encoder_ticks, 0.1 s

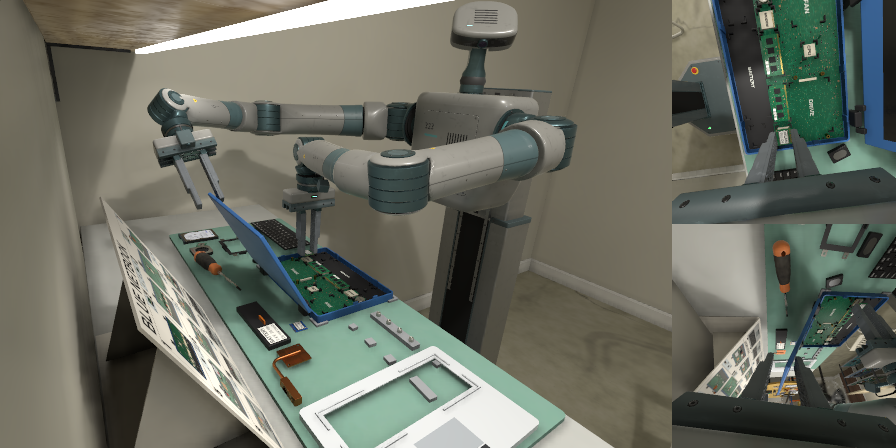R joints 87 33 -80 64 -53 81 -57, 724 -129 209, -13 71 -69, -98 0 18, 38. L joints 83 3 -91 102 83 -90 10, 479 -111 48, 0 0 -100, 100 0 0, 26. Torso joints 670. Base. Camera 955 700 462, -54 -77 -34, -83 55 6
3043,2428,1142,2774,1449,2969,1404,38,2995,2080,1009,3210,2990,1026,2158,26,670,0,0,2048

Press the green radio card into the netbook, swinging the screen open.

3043,2428,1142,2774,1449,2969,1404,38,2984,2079,1000,3205,2978,1034,2156,0,670,0,0,2048
